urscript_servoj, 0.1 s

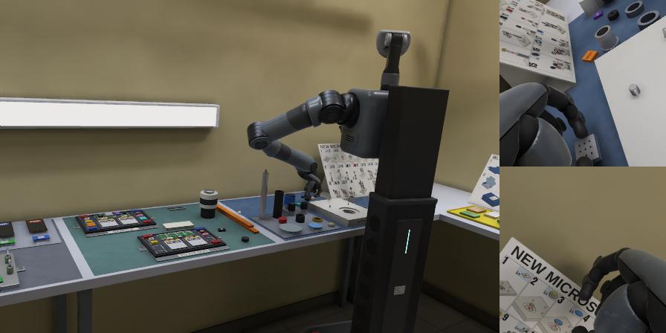R joints 29 34 -12 117 35 -97 23, 588 -209 324, -1 0 -100, 98 22 -1, 16, tips 17 24 108, 26 69 109, 6 44 75, -13 40 67. L joints 38 55 -79 114 41 -33 14, 441 50 36, 0 0 -100, -43 90 0, 10, tips 17 -27 108, 25 -63 109, 6 -44 64, -13 -42 58. Torso joints 699. Base. Camera -1288 1035 588, 91 -35 -21, -34 -94 8
servoj([0.5126, 0.5882, -0.2023, 2.0507, 0.6073, -1.6907, 0.3936]) # right
rq_move(213) # right
set_thumb([0.017, 0.024, 0.108]) # right
set_index([0.026, 0.069, 0.109]) # right
set_middle([0.006, 0.044, 0.075]) # right
set_ring([-0.013, 0.040, 0.067]) # right
servoj([0.6666, 0.9665, -1.3845, 1.9900, 0.7111, -0.5687, 0.2403]) # left
rq_move(228) # left
set_thumb([0.017, -0.027, 0.108]) # left
set_index([0.025, -0.063, 0.109]) # left
set_middle([0.006, -0.044, 0.064]) # left
set_ring([-0.013, -0.042, 0.058]) # left
set_torso([0.699])
set_base([0.000, 0.000, 0.0000])

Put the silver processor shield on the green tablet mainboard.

servoj([0.5121, 0.5881, -0.2027, 2.0529, 0.6066, -1.6917, 0.3947]) # right
servoj([0.6553, 1.0047, -1.3688, 2.0306, 0.7027, -0.5773, 0.2605]) # left
rq_move(255) # left
set_thumb([0.018, -0.035, 0.105]) # left
set_index([0.024, -0.055, 0.105]) # left
set_middle([0.006, -0.045, 0.063]) # left
set_ring([-0.013, -0.043, 0.056]) # left
set_base([0.000, 0.000, 0.0001])
